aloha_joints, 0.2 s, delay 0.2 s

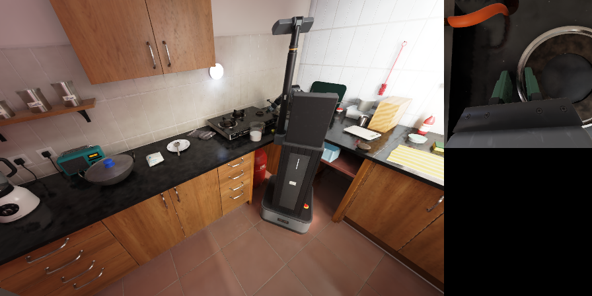R joints -29 74 54 51 33 98, 614 402 865, 18 59 -79, 95 -30 -1, 27. Torso joints 581. Base. Camera -1222 59 1583, 73 40 -55, 44 -90 -7
[-0.512, 1.299, 0.943, 0.887, 0.578, 1.709, 0.29, 0.581, 0.000, 0.000, 0.000]

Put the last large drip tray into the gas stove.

[-0.512, 1.299, 0.943, 0.887, 0.578, 1.709, 0.00, 0.581, 0.000, 0.000, 0.000]
